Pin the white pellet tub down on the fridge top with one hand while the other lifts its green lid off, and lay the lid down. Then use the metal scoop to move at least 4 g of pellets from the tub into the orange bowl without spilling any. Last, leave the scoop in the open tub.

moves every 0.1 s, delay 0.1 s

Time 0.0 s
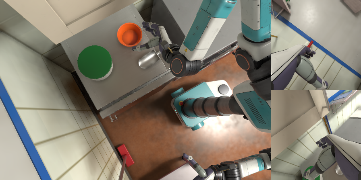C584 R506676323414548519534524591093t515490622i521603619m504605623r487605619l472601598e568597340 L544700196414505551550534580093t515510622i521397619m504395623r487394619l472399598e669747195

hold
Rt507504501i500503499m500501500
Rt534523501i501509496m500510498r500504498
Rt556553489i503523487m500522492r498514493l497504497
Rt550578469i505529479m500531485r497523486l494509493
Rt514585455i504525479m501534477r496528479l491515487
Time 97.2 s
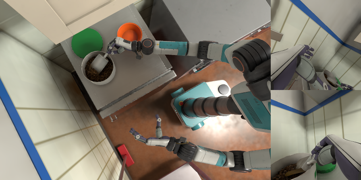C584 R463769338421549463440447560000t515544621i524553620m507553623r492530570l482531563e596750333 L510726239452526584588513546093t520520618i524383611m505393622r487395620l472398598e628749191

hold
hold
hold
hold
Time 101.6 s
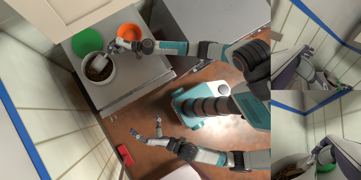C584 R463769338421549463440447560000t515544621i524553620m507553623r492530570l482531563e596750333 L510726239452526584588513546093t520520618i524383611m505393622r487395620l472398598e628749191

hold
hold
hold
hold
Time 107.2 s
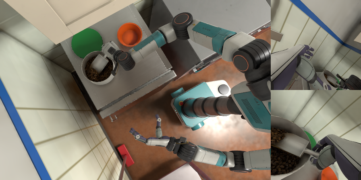C584 R461776339487597523425476561018t515532622i524566623m507564623r491531578l481532570e558721352 L510726239452526584588513546093t520520618i524383611m505393622r487395620l472398598e628749191

Rt500504500i500497500m500498500
Rt500499500i500497500m500501500
Ri500496500
Rt500502499i500501500m499498499
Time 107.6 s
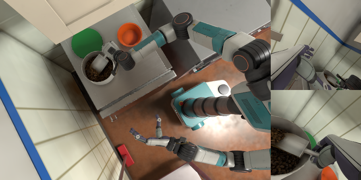C584 R461776339487597523425476561016t515532622i524563623m507564623r491531578l481532570e558721352 L510726239452526584588513546093t520520618i524383611m505393622r487395620l472398598e628749191

Rt501513496i499496499m499493498r500500498l501500499
Rt502522491i498491497m499488495r500499496l502499496
Rt503526488i498486496m499486494r500499496
Rr500499496l502500496
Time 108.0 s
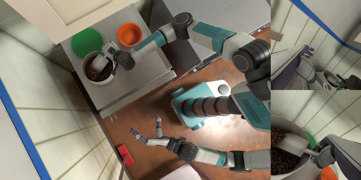C584 R461776339487597523425476561010t515536621i523562622m506560622r492531575l482531568e558721352 L510726239452526584588513546093t520520618i524383611m505393622r487395620l472398598e628749191

Rr500499496l502500496
Rm500489495r500499496l501500496
Rr500499496l501499496
Rr500499496l500499496
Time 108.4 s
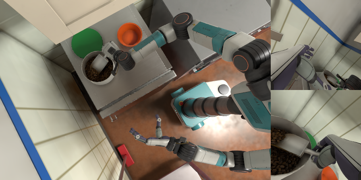C584 R461776339487597523425476561008t515537621i524561622m505559622r492530571l483531562e558721352 L510726239452526584588513546093t520520618i524383611m505393622r487395620l472398598e628749191

Rr500499496l500500496
Rt503522490r500499496
Rr500500496
hold
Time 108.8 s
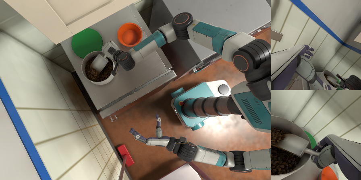C584 R461776339487597523425476561008t515537621i524561622m506559622r492528567l483531558e558721352 L510726239452526584588513546093t520520618i524383611m505393622r487395620l472398598e628749191

hold
Rr500500497l501500500
hold
hold
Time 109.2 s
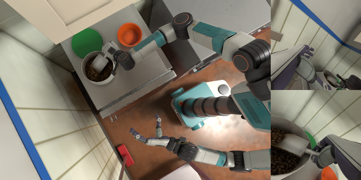C584 R461776339487597523425476561008t515537621i524561622m506559622r492528565l483531557e558721352 L510726239452526584588513546093t520520618i524383611m505393622r487395620l472398598e628749191

hold
hold
hold
hold
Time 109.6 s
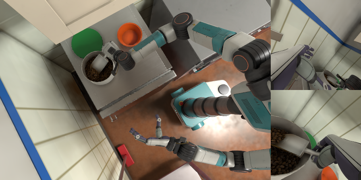C584 R461776339487597523425476561008t515537621i524561622m506559622r492528564l483531557e558721352 L510726239452526584588513546093t520520618i524383611m505393622r487395620l472398598e628749191

hold
hold
hold
hold
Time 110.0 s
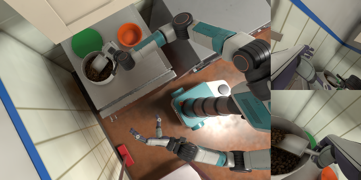C584 R461776339487597523425476561008t515537621i524561622m506559622r492528564l483531557e558721352 L510726239452526584588513546093t520520618i524383611m505393622r487395620l472398598e628749191

hold
hold
hold
hold
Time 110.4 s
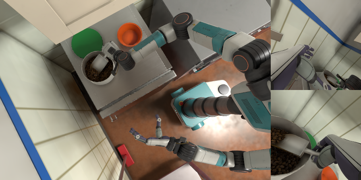C584 R461776339487597523425476561008t515537621i524561622m506559622r492528564l483531557e558721352 L510726239452526584588513546093t520520618i524383611m505393622r487395620l472398598e628749191

hold
Rt502522490i498487496
hold
hold
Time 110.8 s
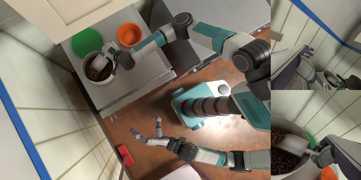C584 R461776339487597523425476561008t515537621i524561622m506559622r492528564l483531557e558721352 L510726239452526584588513546093t520520618i524383611m505393622r487395620l472398598e628749191

hold
hold
hold
hold
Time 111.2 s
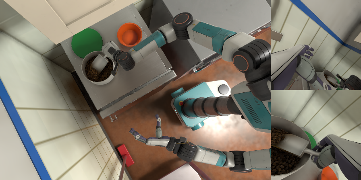C584 R461776339487597523425476561008t515537621i524561622m506559622r492528564l483531557e558721352 L510726239452526584588513546093t520520618i524383611m505393622r487395620l472398598e628749191

hold
hold
hold
hold
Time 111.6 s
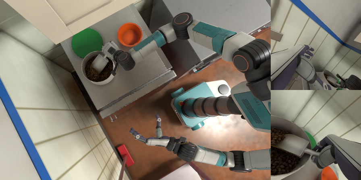C584 R461776339487597523425476561007t515537621i524560622m506558622r492528564l483531557e558721352 L510726239452526584588513546093t520520618i524383611m505393622r487395620l472398598e628749191

hold
Rm500491496
hold
hold
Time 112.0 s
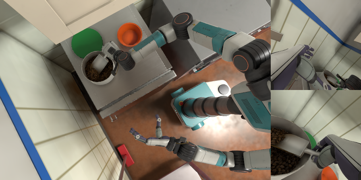C584 R461776339487597523425476561007t515537621i524560622m506558622r492528564l483531557e558721352 L510726239452526584588513546093t520520618i524383611m505393622r487395620l472398598e628749191

hold
hold
hold
hold
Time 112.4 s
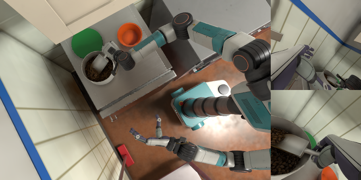C584 R461776339487597523425476561007t515537621i524560622m506558622r492528564l483531557e558721352 L510726239452526584588513546093t520520618i524383611m505393622r487395620l472398598e628749191

Rt503521490i497486495
hold
hold
Rt504522491
